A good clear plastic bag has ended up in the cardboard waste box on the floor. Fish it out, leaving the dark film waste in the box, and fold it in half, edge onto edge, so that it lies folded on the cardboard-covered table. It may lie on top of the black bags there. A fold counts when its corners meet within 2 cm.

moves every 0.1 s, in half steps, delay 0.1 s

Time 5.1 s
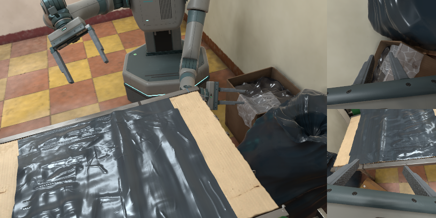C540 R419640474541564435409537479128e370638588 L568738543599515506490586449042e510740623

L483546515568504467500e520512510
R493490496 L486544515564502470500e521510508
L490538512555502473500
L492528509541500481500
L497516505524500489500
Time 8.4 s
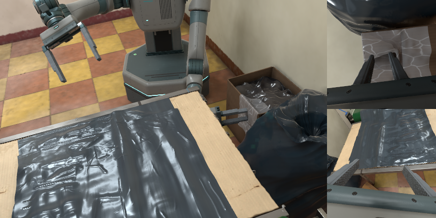C540 R416637472542562433410537478128e370637588 L576767546599491504509600497042e519741621

L488506497498500506500
L478496493497500508500
L479474496496502510500e489510514
L488452500495502511500
L504452505495502511500
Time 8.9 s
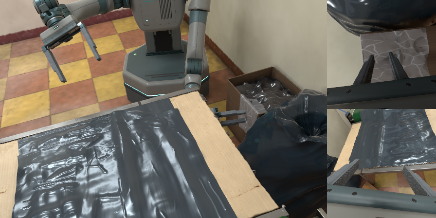C540 R416637472542562433410537478128e370637588 L573766545600496504504600496042e517742623

L516464508496500510500
L522482509
L524492510
L517496506
hold
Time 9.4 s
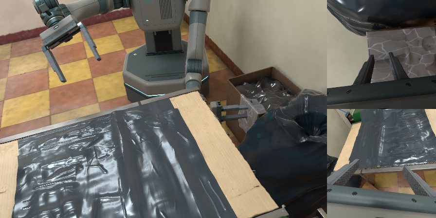C540 R416637472542562433410537478128e370637588 L576761547600500504500600494042e518745627

hold
hold
hold
hold
L496498500
L492500497
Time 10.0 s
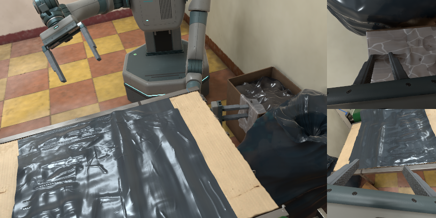C540 R416637472542562433410537478128e370637588 L576761547600500504500600494042e518745627

L489504498502500501500
L494510498503500502500
L503510502
L512506503
L517502506
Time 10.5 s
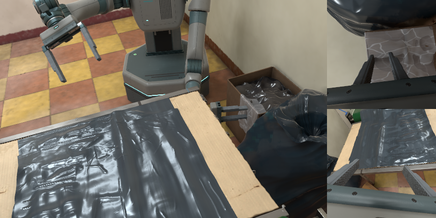C540 R416637472542562433410537478128e370637588 L576763546600501504499600496042e517744626

L517498506
L513498506
hold
hold
R501496503 L511498502
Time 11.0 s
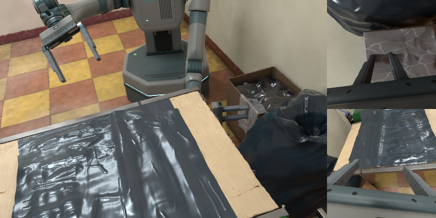C540 R416637472542562433410537478128e370637588 L577763547600501504499600496042e518745627

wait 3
R503498502
hold
L508500503
hold
L506498502500500500495
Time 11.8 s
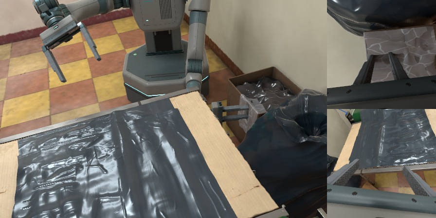C540 R416637472542562433410537478128e370637588 L577763547600501504499600496042e518745627

L506496502
L508494503500500500495
L508492503
L508490503500500500495
R503496502 L506488502
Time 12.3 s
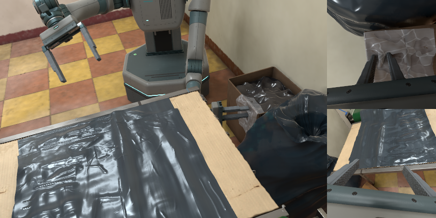C540 R416637472542562433410537478128e370637588 L577762547600501504499600496027e518745627

L505490503500500500494
L507488504
L507490504500500500493
L507488504
L507488504501500498495
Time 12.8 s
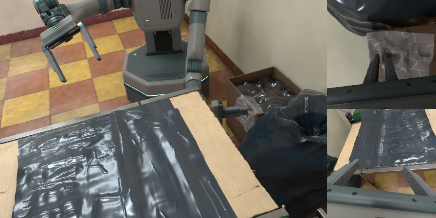C540 R416637472542562433410537478128e370637588 L577760547600502504499600496014e518745628

L505486503
L508488503501500498495
L508488503
R501498503 L508490503
hold
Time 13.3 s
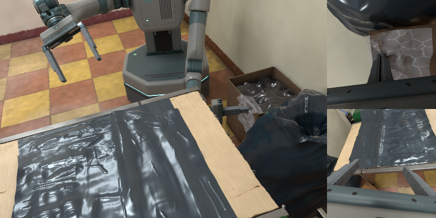C540 R416637472542562433410537478128e370637588 L577758547600501503499600496002e517746628

L505494503
hold
hold
hold
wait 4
L496476500498500506500
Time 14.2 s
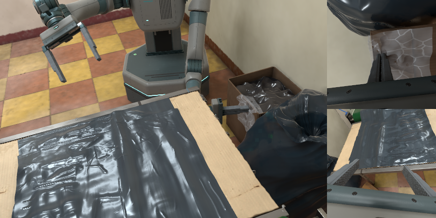C540 R416637472542562433410537478128e370637588 L577758547600501503499600496002e517746628

L485452498497500512500
L474428496494500520500
L468416494494500525500e474488488
R502496501 L471410494491500532500e484484480
L475406494490500539500e493480470
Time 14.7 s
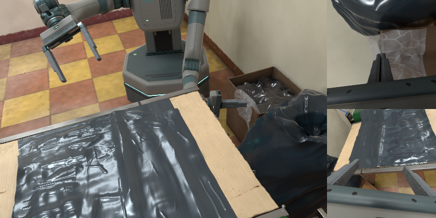C540 R416637472542562433410537478128e370637588 L572745546599515503486599493002e513744628

L479406496488500545500e487470461
L482406495486500548500e488462452
L482408495486500548500e483454444
R501498503 L484410495486500548500
L485418493488500549500
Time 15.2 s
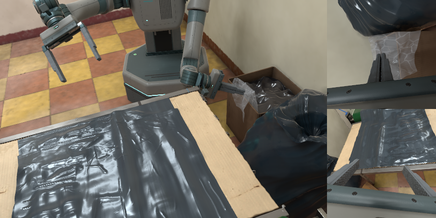C540 R417637472542562433410537478128e370637588 L568726545589546500455588485002e510737619

L489426488488500549500
L491440480486500548500
L495450473486500548500
L498460470485500547500
L499464468483500549500e491422440
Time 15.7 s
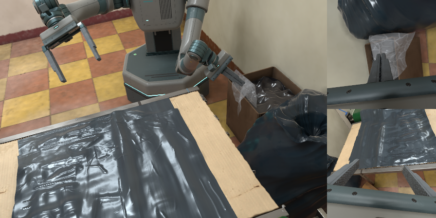C540 R416637472542562433410537478128e370637588 L567714541568573494428566478002e506722605

L499464468483500549500
L500464467483500549500
L499464468486500548500e496412446
L497462467486500548500e491402447
L495460466483500549500e487394449
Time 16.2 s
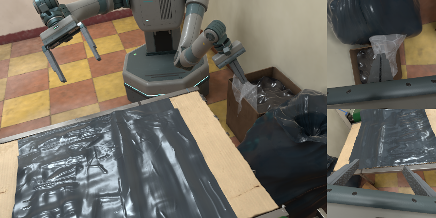C540 R416637472542562433410537478128e370637588 L566708534540591486411535472002e505705593

L495458466483500549500e489390453
L493450462484502544500e496384455
L491440459485506538500e498386461
L480426457491512514500e493408474
L472416459498516489500
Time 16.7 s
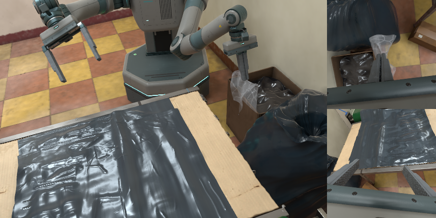C540 R416637472542562433410537478128e370637588 L565697526512596476404505472002e503682585

L467412463504518467500
L466412467505518458500
L468414468505518454500
L467416470505520454500
L465416469505520454500e489492502
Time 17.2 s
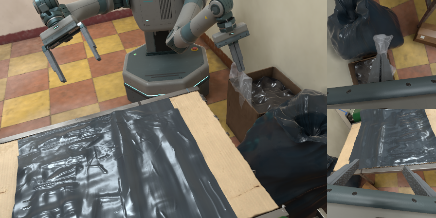C540 R416637472542562433410537478128e370637588 L558680519534591477406532486002e498676585

L465416469505520454500e494494501
L466416467505518454500
L466418467504520453500
L465416466500522455500
L460418465496526457500e493504503
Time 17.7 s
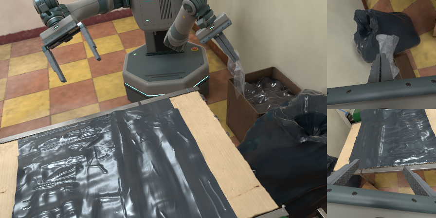C540 R416637472542562433410537478128e370637588 L550663512559576473421561499002e496673585

L460420463492530460500e504514500
L458422462491532461500e509520501
L458424462490534463500e515520498
L457424463490534463500e515520498
L455424462489534465500e518518497
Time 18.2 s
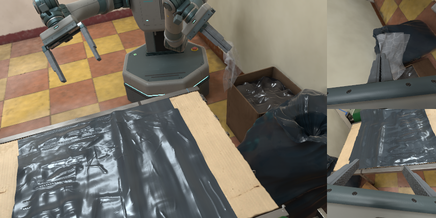C540 R416637472542562433410537478128e370637588 L542647504569556455441580511002e497676585

L455426462489534465500e528518494
L455426460487534464500e528516494
L453428458487534464500e533516493
L450434452486536465500e539516491
L448444444486538470500e536514492
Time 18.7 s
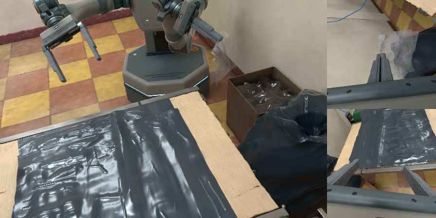C540 R416637472542562433410537478128e370637588 L532633495568534435467593515002e503679584

L446460428484540473500e531520496
L445472415482542477500e527524498
L443482407481544481500
L442488404480544483500
L440490403480546483500
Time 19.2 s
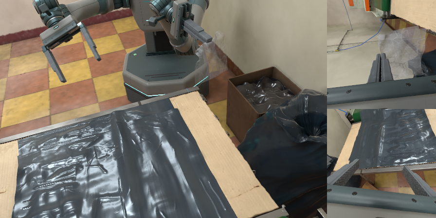C540 R416637472542562433410537478128e370637588 L520627478551516415486599510002e508682583

L440490403480546483500
L441492402480546483500
L441492399479546484500
L447498393480542487500
L452506389483540489500
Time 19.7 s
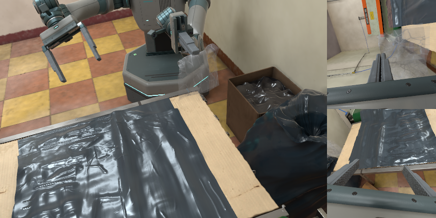C540 R416637472542562433410537478128e370637588 L508626458524499403500600499002e515683582

L458512386485536493500
L464516388487534494500
L472514402488528497500
L479514421492522497500
L486508451496516500500
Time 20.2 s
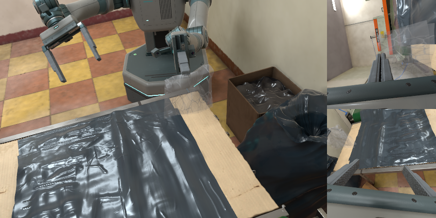C540 R416637472542562433410537478128e370637588 L500629436503489401503599489002e519669579

hold
L499500494
hold
hold
hold
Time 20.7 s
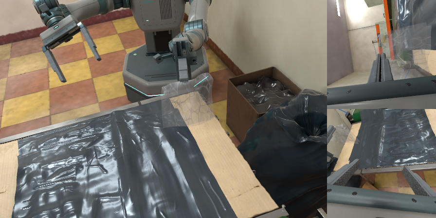C540 R416637472542562433410537478128e370637588 L499630432499489401503599489002e519665578

hold
hold
L503496507
hold
hold
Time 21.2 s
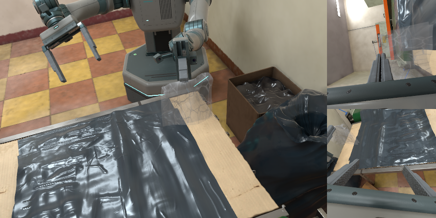C540 R416637472542562433410537478128e370637588 L499630433499489401503599489002e519665578

hold
hold
hold
hold
hold
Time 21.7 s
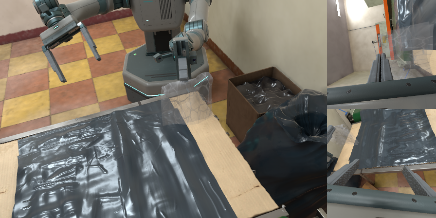C540 R416637472542562433410537478128e370637588 L499630433499489401503599489002e519665578

L506508499498500499500
L506518494
L506532490
L504538490
L503538495
L503532499
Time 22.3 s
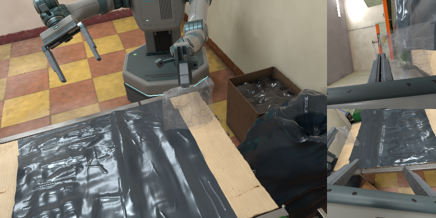C540 R416637472542562433410537478128e370637588 L500635430499488401503599488002e518665578

L501520510
L498510522
L493504538
L488500549
L481500557502502501500
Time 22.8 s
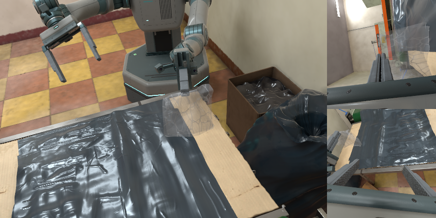C540 R416637472542562433410537478128e370637588 L499639433499488401503599488002e520675579

L478502562
L478506562506504502500
L480510558509504501500
L483508549509502501500e499540513
L486508536508502503500e494528510
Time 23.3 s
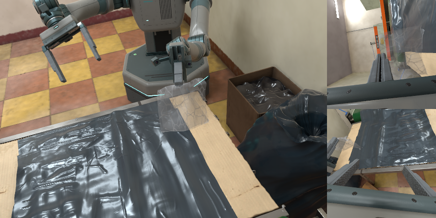C540 R416637472542562433410537478128e370637588 L495640445497492400502600492002e522688582

L492506524
hold
hold
hold
hold
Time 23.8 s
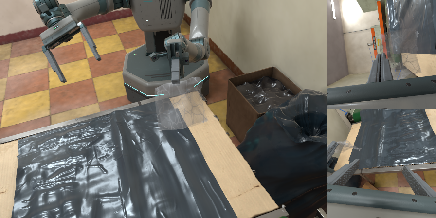C540 R416637472542562433410537478128e370637588 L493642449496495400501600495002e521690583

hold
L502496501
L503496499
hold
hold
L502498501
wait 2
